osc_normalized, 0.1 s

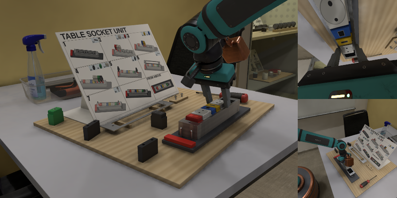R 718 -32 77, 22 -38 -90, 87 50 0, 45. Camera 61 414 335, 90 -32 -30, -35 -94 -3

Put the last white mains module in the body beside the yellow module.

[0.005, 0.007, 0.076, 0.000, 0.000, 0.000, 0.19]
